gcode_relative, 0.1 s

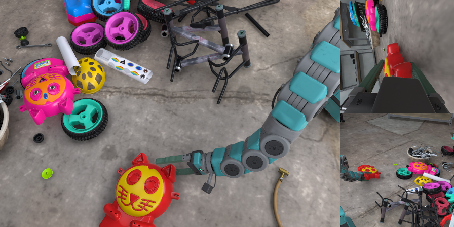R 617 591 54, 88 23 -41, -42 -1 -91, 74. Camera 442 892 963, 22 -47 -85, -94 -34 -5

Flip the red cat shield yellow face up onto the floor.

G91 G1 X-9.3 Y-5.3 Z-0.4 A-0.8 B3.3 C0.1 S73.9
